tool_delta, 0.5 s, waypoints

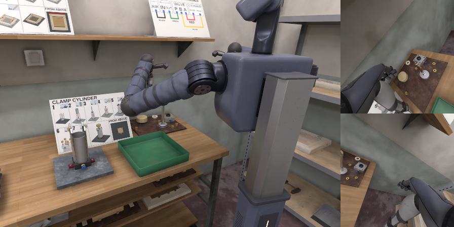R 316 279 1285, 0 100 0, -17 0 98, 96, tips 15 -12 123, 21 106 124, 4 106 125, -13 107 122, -28 104 102. L -110 354 1244, 0 100 -1, 9 -1 -100, 80, tips 15 1 125, 21 -94 126, 4 -95 126, -12 -94 122, -27 -93 108. Camera 647, 1 37 93, 100 -4 0

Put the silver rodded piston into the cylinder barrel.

R500500500500500500500 L589406535501499508501t500500500i500500500m500499500r500500500l499497499
